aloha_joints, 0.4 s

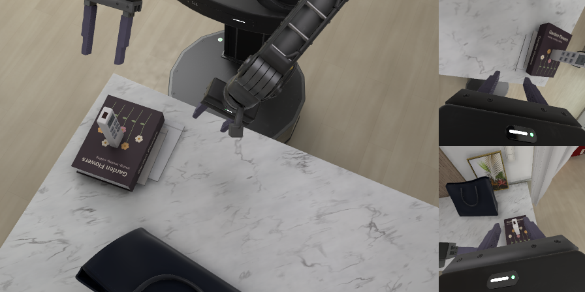R joints -108 18 -89 113 -20 30 26, 563 -79 342, 70 7 -71, 10 -100 0, 60. L joints 20 24 25 98 -10 58 13, 527 142 164, 3 -37 -93, 8 -92 37, 62. Torso joints 575. Camera 951 358 1122, -36 -16 -92, -42 91 0
[0.341, 0.423, 0.438, 1.712, -0.170, 1.016, 0.232, 0.56, -1.892, 0.310, -1.552, 1.978, -0.353, 0.524, 0.456, 0.55, 0.575]

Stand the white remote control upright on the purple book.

[0.340, 0.421, 0.438, 1.713, -0.170, 1.015, 0.232, 0.56, -1.900, 0.312, -1.559, 1.974, -0.354, 0.532, 0.458, 0.55, 0.574]
